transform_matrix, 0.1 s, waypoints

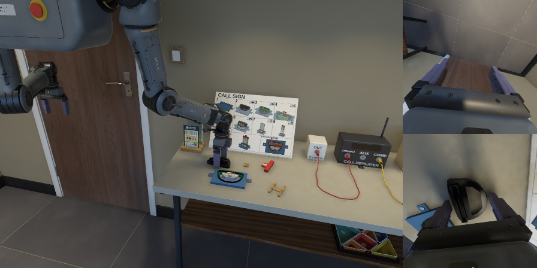R 404 -426 779, 0 0 -100, 99 -16 0, 89. L 340 391 957, 0 0 -100, -9 100 0, 94. Base. Camera -652 -600 1416, 88 22 -43, 25 -97 1
right matrix: 0.162 0.987 0.002 0.404 0.987 -0.162 0.001 -0.426 0.002 0.002 -1.000 0.779; gripper: 0.089
left matrix: -0.996 -0.092 0.004 0.340 -0.092 0.996 0.001 0.391 -0.004 0.001 -1.000 0.957; gripper: 0.094
base: 0.000 0.000 0.000

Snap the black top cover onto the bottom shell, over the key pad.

right matrix: 0.155 0.988 0.000 0.404 0.988 -0.155 0.004 -0.426 0.004 -0.001 -1.000 0.777
left matrix: -0.996 -0.084 0.003 0.340 -0.084 0.996 0.003 0.391 -0.004 0.003 -1.000 0.957
base: 0.000 0.001 0.000
